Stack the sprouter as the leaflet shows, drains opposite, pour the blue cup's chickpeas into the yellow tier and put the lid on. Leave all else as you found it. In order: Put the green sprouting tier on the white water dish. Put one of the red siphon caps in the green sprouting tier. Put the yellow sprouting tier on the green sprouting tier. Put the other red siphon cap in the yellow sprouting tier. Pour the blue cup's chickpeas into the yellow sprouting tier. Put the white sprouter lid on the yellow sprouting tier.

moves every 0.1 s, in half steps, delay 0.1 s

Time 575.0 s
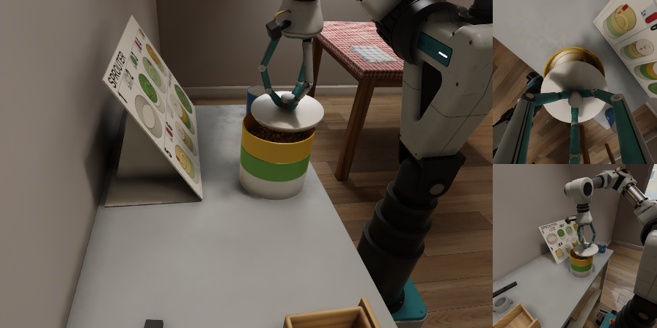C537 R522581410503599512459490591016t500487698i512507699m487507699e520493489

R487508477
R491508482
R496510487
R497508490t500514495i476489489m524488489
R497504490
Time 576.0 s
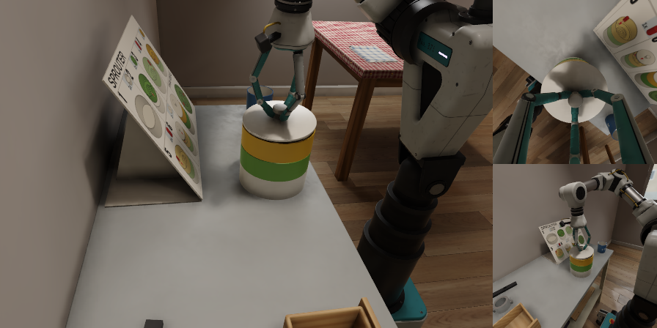C537 R519584405503599512459490591016t500487698i512508699m487508699e517495483

R504504498494500505500
R505504502494500505500
R505506502494500505500
R505508502494500505500
R505508502493500503500
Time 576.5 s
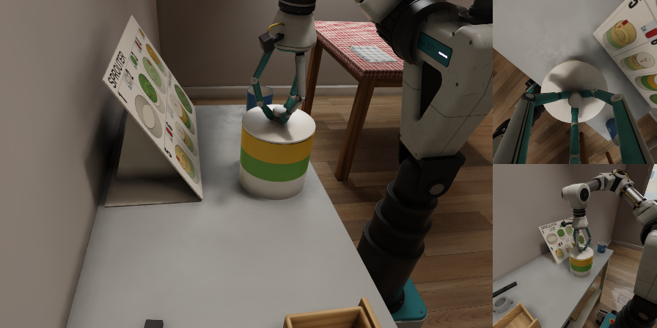C537 R519586405499600507458493591016t500487698i512508699m487508699e517495486

Re505500515
R503500501498500501500
hold
hold
hold
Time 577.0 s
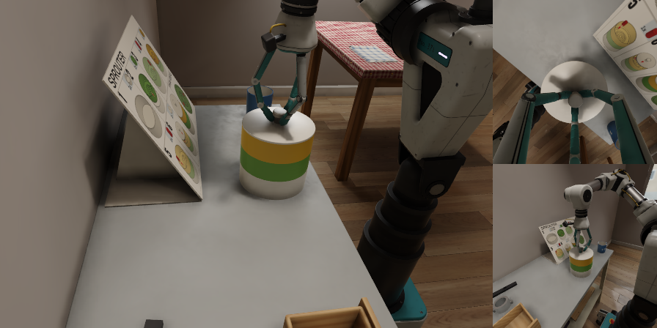C537 R519586405497600505459495591016t500487698i512508699m487508699e518495488

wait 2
R503500496t500510497i482491493m519492493
Rt500503499i494497498m506497498
Rt500499500i501500500m499500500
Rt500499500i501500500m499500500
R502500499t500498500i501501500m499500500
Rt500497500i501501500m498501500
Rt500493500i506503500m495503500
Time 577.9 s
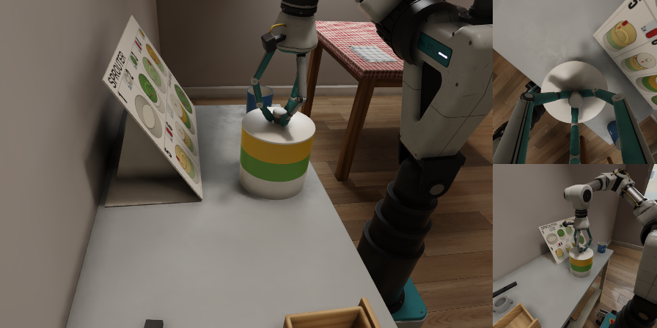C537 R519586405497600505459494591020t500485698i514509699m485509699e518494488

Rt500487501i511506500m490506500
Rt500486502i512506501m490506501
Rt500487502i506503500m494504500
R503498496t500489502i501500500m500501500
R503478496t500491502i498499500m502499500
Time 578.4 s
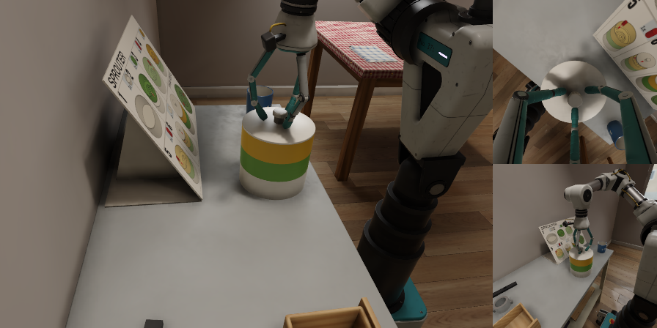C537 R519586405497600505459495591045t500473698i526515699m474515699e518495488

R503452496
R501420497t500503500
R504402498t500507499
R502410499e526472512
R504432498
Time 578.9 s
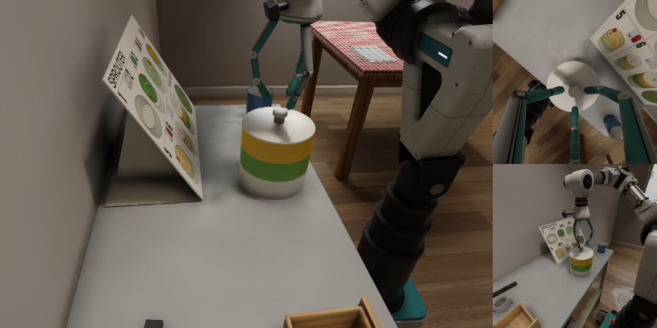C537 R519575405497600505459495591045t500469700i524514699m476514699e521491490

R502460499t500501500
R503480496
R501492497
hold
hold
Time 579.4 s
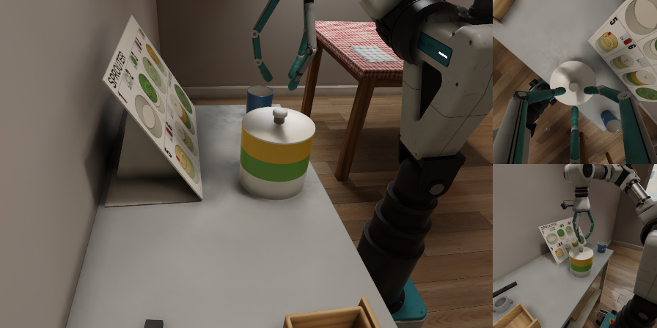C537 R519566405497600505459495591043t500472699i524514699m476514699e524488490

hold
hold
hold
hold
hold
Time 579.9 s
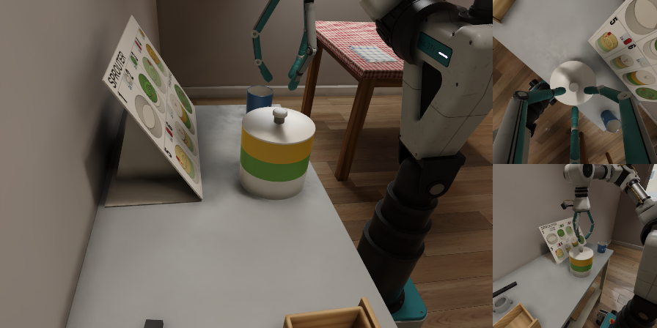C537 R519566405497600505459495591043t500472699i524514699m476514699e524488490

hold
hold
hold
hold
hold
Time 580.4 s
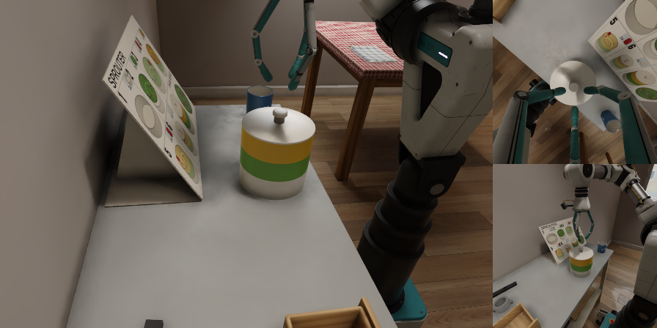C537 R519566405497600505459495591043t500472699i524514699m476514699e524488490

done
